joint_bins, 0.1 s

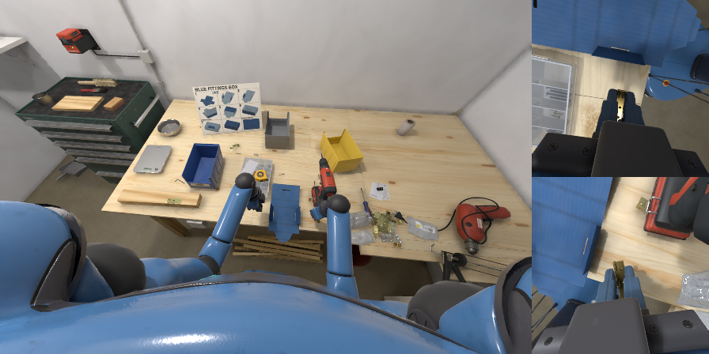R joints 0 -7 112 7 -92 -28, 437 -191 898, 22 12 -97, 48 -88 0, 14. L joints -15 3 102 11 -102 -73, 442 75 903, 0 -20 -98, -100 1 0, 12. Torso joints 771. Base. Camera 101 7 1684, 55 6 -83, 10 -99 0

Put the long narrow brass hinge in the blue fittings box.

125 128 128 130 128 118 25 128 128 128 128 128 128 23 128 128 128 128
